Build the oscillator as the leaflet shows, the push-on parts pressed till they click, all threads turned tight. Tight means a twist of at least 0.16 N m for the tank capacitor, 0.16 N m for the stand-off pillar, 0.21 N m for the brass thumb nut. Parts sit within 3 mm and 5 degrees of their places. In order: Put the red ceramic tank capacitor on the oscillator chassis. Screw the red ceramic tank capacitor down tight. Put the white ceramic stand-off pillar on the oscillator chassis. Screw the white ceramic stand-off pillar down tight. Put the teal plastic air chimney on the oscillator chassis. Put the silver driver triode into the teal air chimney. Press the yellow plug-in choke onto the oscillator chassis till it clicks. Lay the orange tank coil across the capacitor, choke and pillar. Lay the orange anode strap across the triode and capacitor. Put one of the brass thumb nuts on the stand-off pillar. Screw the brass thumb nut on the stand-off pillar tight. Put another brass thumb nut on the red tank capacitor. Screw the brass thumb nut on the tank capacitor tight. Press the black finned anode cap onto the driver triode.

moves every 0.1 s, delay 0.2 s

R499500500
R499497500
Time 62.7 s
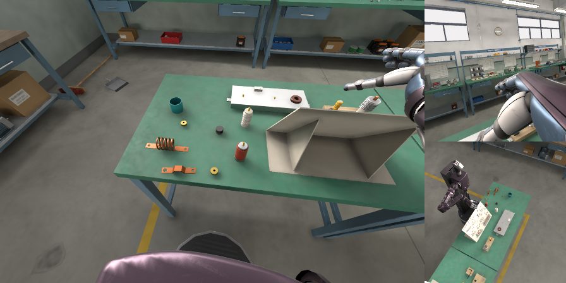C553 R585543325471549582576460551080t513490603i518589604m503590605r489590602l476588586e625552232 E511554

R499490500e500491499
R498482500e500483499
R498479500e500478498
R498482500e500479497
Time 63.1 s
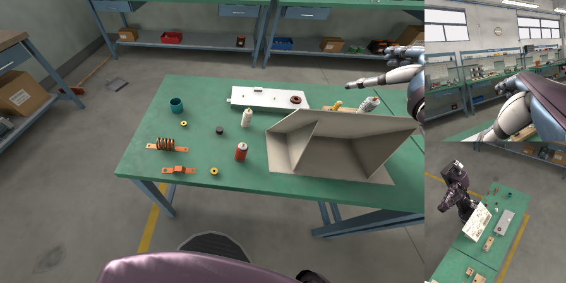C553 R585542325471549582576460551080t513490603i518589604m503590605r489590602l476588586e625553232 E511554

R499488500e500486497
hold
hold
R499500501
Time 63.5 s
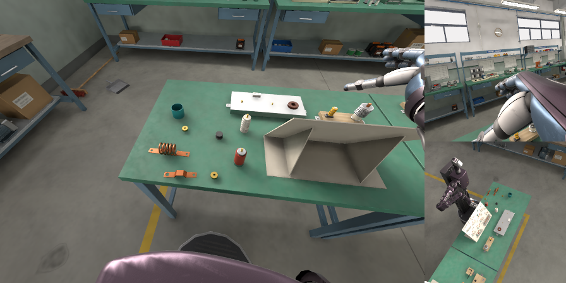C553 R585543325471549582576460551080t513490603i518589604m503590605r489590602l476588586e625552232 E511554

B499502499
B497507496
B494515493
B491522490
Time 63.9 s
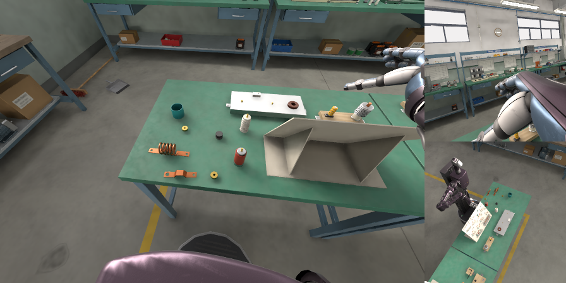C553 R585543325471549582576460551080t513490603i518589604m503590605r489590602l476588586e624552232 E511554

B489529486
B486535483
B484541480
B482547477
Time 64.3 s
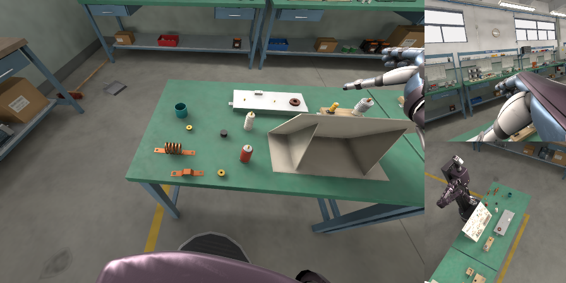C553 R584543325471549582576460551080t513490603i518589604m503590605r489590602l476588586e626552234 E511554

B480552474
B478557473
B477560471
B477563470
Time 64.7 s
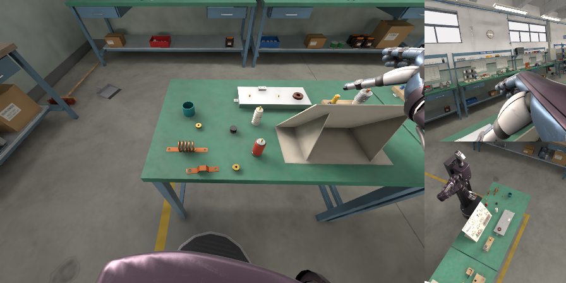C553 R584543325471549582576460551080t513490603i518589604m503590605r489590602l476588586e627552234 E511554

B476565468
B475565468
B475565469
B476565469
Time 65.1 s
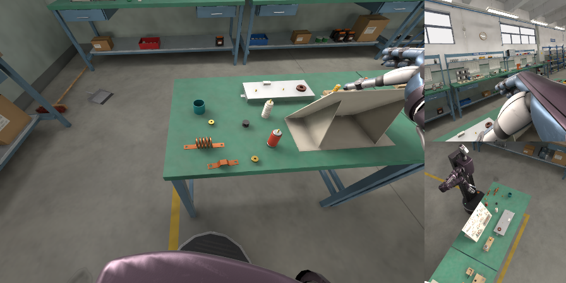C553 R584542325471549582576460551080t513490603i518589604m503590605r489590602l476588586e628552234 E511554

B476563469
B477561471
B478557473
B479554474
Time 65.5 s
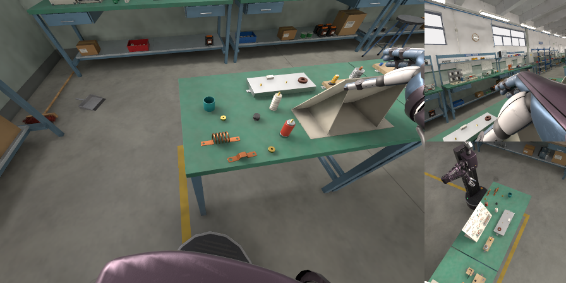C553 R585542325471549582576460551080t513490603i518589604m503590605r489590602l476588586e628552234 E511554

B481549476
B483545478
B485539481
B488532485
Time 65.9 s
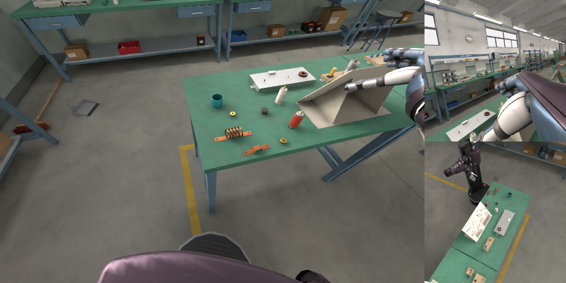C553 R585542325471549582576460551080t513490603i518589604m503590605r489590602l476588586e628552233 E511554

B490525488
B492518491
B495511494
hold
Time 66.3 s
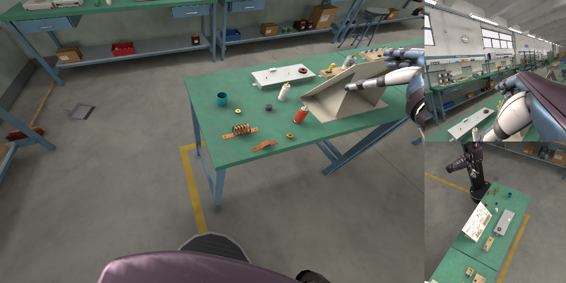C553 R585542325471549582576460551080t513490603i518589604m503590605r489590602l476588586e626552232 E511554

B501503498
B502506496
B502511493
B502516491
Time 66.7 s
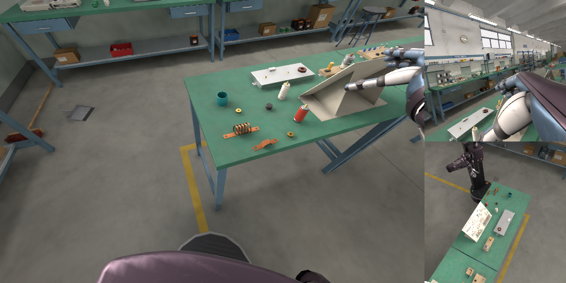C553 R585543325471549582577460551080t513490603i518589604m503590605r489590602l476588586e624552232 E511554

B503520488
B505524484
B506528482
B506533480
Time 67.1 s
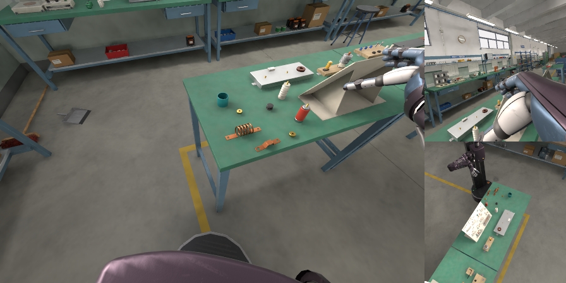C553 R584542325471549582576460551080t513490603i518589604m503590605r489590602l476588586e626552233 E511554

B507537477
B508540474
B508544472
B509547471
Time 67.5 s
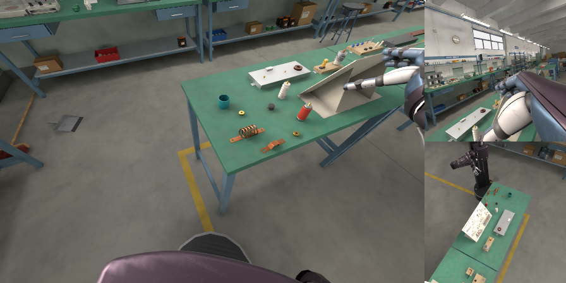C553 R584543325471549582576460551080t513490603i518589604m503590605r489590602l476588586e626552233 E511554

B510551468
B511554466
B511556464
B512559462
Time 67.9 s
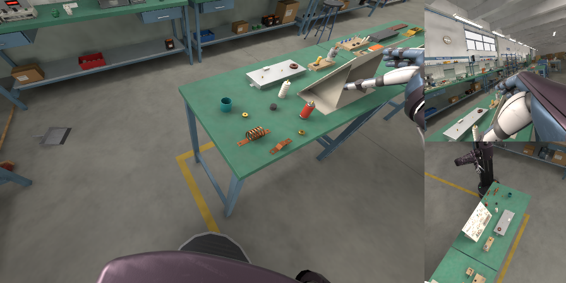C553 R584543325471549582576460551080t513490603i518589604m503590605r489590602l476588586e627552233 E511554

B513562461
B513564460
B514567458
B514568457
